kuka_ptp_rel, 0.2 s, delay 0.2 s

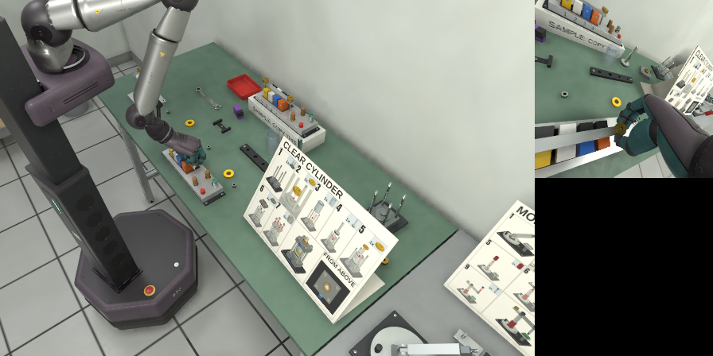R joints 47 79 -22 126 -19 -67 21, 198 -293 86, 2 -2 -100, 63 -78 3, 16, tips 15 30 124, 24 62 125, 6 59 124, -10 43 56, -22 41 51. Torso joints 906. Base. Camera -353 -1029 1009, 52 40 -75, 61 -79 0

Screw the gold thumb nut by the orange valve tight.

PTP_REL {A1 -5.21, A2 -2.14, A3 1.19, A4 -3.03, A5 22.14, A6 10.92, A7 1.37}
GRIP(0.0)
